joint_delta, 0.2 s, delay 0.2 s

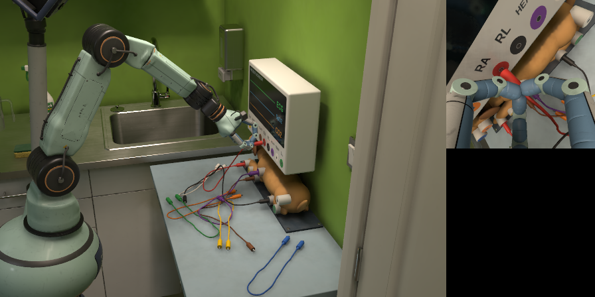R joints -20 17 107 -73 26 -104, 596 110 199, 69 -17 -70, -72 -14 -68, 1, tips 0 -7 129, 8 3 133, -9 3 133. Torso joints 282. Camera 130 -1302 887, 23 88 -43, 97 -25 -1

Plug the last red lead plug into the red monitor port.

R508523461533499459499t500504497i486493488m515494489
